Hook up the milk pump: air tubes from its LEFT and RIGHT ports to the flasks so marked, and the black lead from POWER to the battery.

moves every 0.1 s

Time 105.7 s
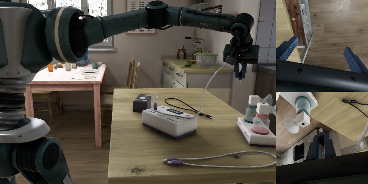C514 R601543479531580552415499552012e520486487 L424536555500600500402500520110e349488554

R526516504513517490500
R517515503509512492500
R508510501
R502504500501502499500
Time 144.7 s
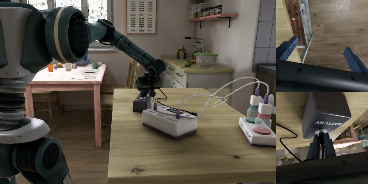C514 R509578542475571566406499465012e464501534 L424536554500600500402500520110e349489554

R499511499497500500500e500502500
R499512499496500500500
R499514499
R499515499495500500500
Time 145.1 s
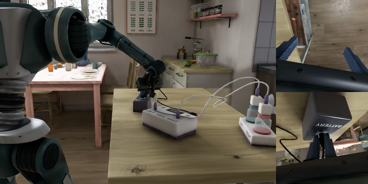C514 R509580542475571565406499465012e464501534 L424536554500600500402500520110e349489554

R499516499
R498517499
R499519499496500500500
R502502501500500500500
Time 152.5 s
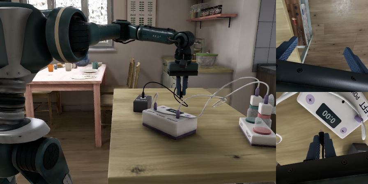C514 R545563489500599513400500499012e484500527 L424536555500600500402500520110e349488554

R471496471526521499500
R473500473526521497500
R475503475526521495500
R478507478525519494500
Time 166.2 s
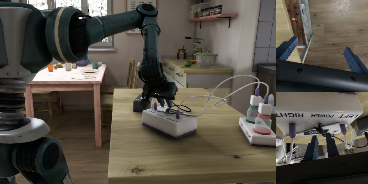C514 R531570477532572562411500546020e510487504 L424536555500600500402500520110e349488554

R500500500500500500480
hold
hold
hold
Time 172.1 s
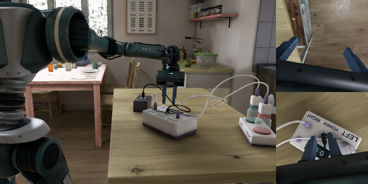C514 R532570478488580441402499518027e467518532 L424536555500600500402500520110e349488554

R500501500498499500500
hold
R500500500500500500500
hold
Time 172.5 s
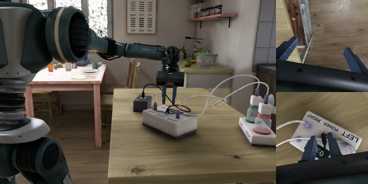C514 R532570478488579440402499518027e467519532 L424536555500600500402500520110e349488554

hold
R499509499e502502499
R499516499499501500500e502507498
R499517499e501508498
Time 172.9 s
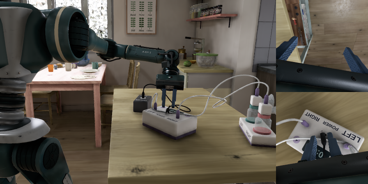C514 R532574477488579440402499519027e467521532 L424536555500600500402500520110e349488554

R499512499499501500500
R499507499
hold
hold
R500499501500500500474
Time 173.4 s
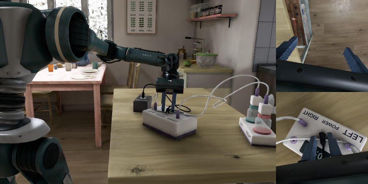C514 R532577477487578439402499520027e467522531 L424536555500600500402500520110e349488554

hold
R500500500
hold
hold
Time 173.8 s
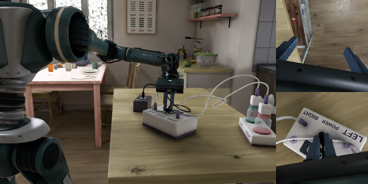C514 R532577477487578439402499520012e467522531 L424536555500600500402500520110e349488554

hold
R500498500
R500487500
R500476500
R499481500
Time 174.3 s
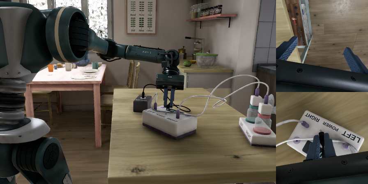C514 R532571477487579439402499520012e467520532 L424536555500600500402500520110e349488554

hold
hold
hold
hold
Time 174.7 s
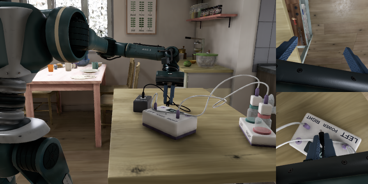C514 R532570477487578439402499520012e467519532 L424536555500600500402500520110e349488554

R500499500507502498500
R500498500516503496500
R500498499524505494500
R500498499529506493500
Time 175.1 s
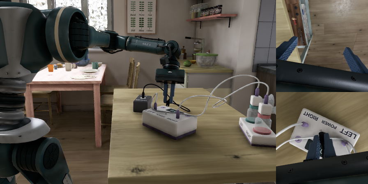C514 R532569477490592462403500525012e470512532 L424536555500600500402500520110e349488554

R499498498531506491500
R499499498531506490500
R498501498531507489500
R498502498531507489500
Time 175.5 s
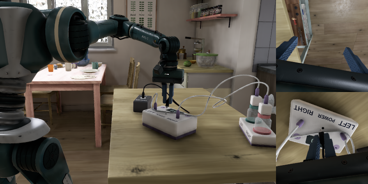C514 R531569477503600509406500535012e481495528 L424536555500600500402500520110e349488554

R498503497531506488500
R498504497530506487500
R497505497529506486500
R497505497527505487500
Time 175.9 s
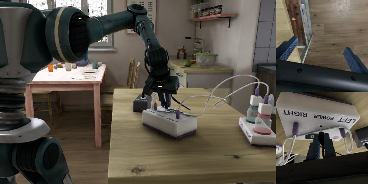C514 R530570475524584549410500543012e500487514 L424536555500600500402500520110e349488554

R498504498521504490500
R498503499514503493500
R499502499507501496500
hold
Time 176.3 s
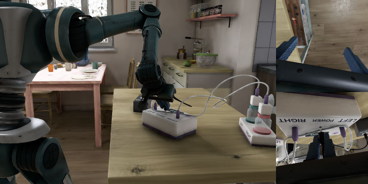C514 R530571475533571562412500547012e512488501 L424536555500600500402500520110e349488554

R500500500500500500500
hold
hold
hold
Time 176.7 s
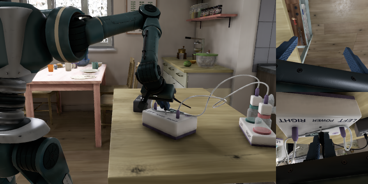C514 R530571475533571562412501547012e512488501 L424536555500600500402500520110e349488554

hold
hold
hold
hold
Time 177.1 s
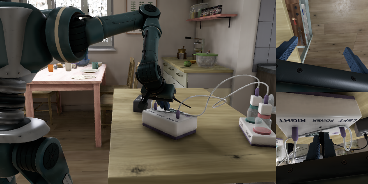C514 R530571475533571562412500547012e512488501 L424536555500600500402500520110e349488554

hold
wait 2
R500502501
R501505501
R501506501
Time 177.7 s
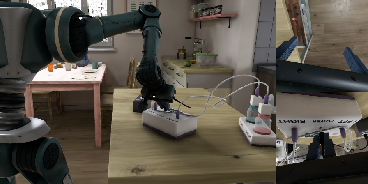C514 R530572475533571562412501547012e512488501 L424536555500600500402500520110e349488554

R501505502
R502503504
R502503504
R501504502
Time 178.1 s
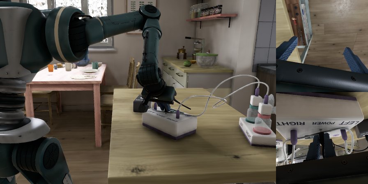C514 R530574476533571562412500547012e512488501 L424536555500600500402500520110e349488554

R500506500
R500508500
R500509500498500502500
R500510500
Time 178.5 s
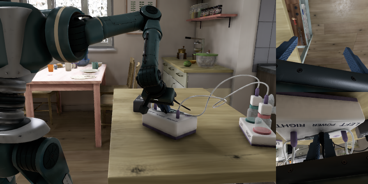C514 R531575476534570563412501547012e513489501 L424536555500600500402500520110e349488554

R500511500497500503500
R500512500
R500513500497500503500
R500513500497500503500e500502501
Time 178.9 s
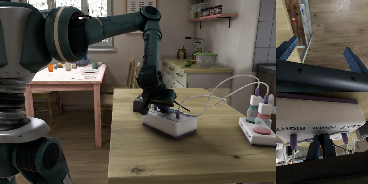C514 R531577476533571562412500547012e513490501 L424536555500600500402500520110e349488554

R500513500e501500500
R500513501497500502500
R500515501
R502502500500500500500
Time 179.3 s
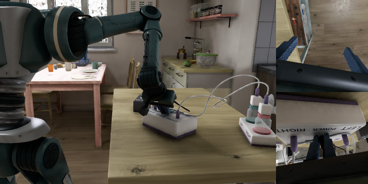C514 R530577476533572562412500547012e514490500 L423536554500600500402500520110e349488554

hold
hold
hold
hold
